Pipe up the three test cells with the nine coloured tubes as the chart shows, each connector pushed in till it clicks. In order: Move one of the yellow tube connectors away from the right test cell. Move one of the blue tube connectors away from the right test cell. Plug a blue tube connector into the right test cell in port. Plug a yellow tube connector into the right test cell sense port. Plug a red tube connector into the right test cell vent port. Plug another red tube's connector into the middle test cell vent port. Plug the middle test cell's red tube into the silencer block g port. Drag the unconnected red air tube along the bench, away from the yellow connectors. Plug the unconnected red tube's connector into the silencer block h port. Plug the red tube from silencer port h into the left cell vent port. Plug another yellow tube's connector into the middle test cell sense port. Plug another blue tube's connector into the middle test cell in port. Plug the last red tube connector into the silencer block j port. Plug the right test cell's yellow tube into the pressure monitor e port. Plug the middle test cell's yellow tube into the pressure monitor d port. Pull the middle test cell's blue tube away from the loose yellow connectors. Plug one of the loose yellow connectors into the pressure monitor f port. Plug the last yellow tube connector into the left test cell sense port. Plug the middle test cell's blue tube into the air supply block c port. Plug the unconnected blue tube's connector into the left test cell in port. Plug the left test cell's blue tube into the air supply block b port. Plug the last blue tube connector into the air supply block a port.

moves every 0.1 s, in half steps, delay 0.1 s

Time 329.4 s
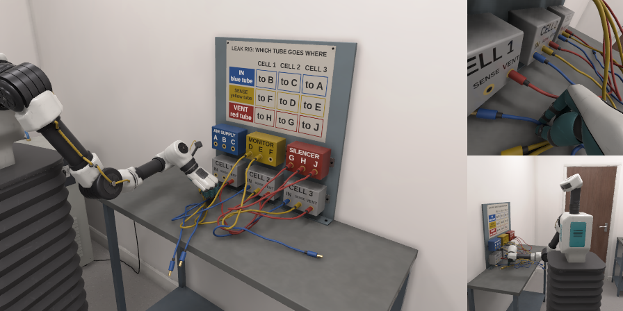C521 R484655546514596524586500449000t515539625i516554626m507544570r490540562l479539556e405612484

Rm500500497r500500497l500500498
R495492497m500500497l500500498
R484478488500496498500m500500497r500501497l500501498
R473464482500490498500m500500497l500501498
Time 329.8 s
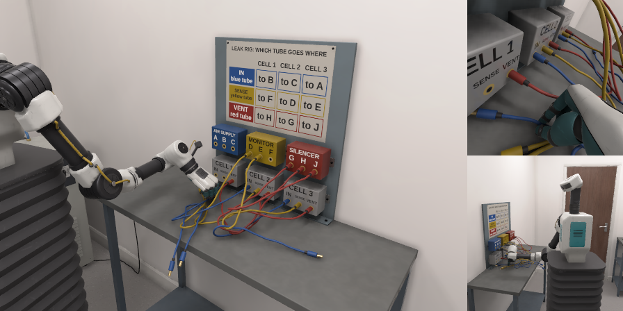C521 R484655546514596524586500449000t515539625i516554626m507544566r490540559l479540553e405613483

R467458480498480500500m500501498
R467456482498472500500m500501498r500501499l500501499
R466456487500466500500
R469460492500468500500r499502499l500501499
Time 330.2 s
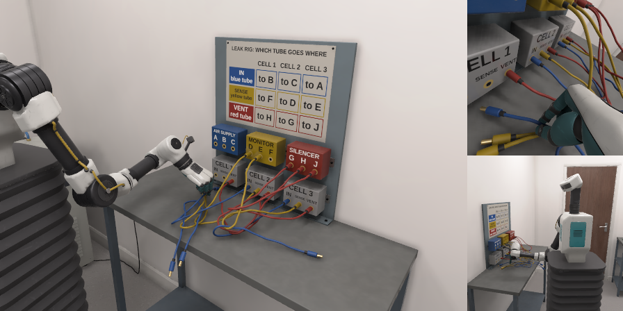C521 R478647542511596525593499463000t515539625i516554626m507545563r490541557l478541551e403615473

R473464494500472500500
R479474497500480500500
R486484498500488500500
hold
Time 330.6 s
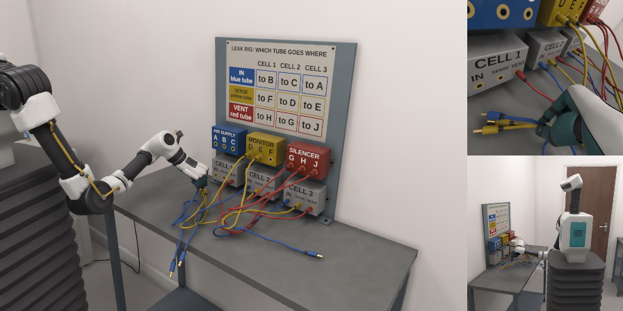C521 R473641541506596527598499481000t515539625i516554626m507545563r490543556l478542551e403616467

hold
hold
hold
hold
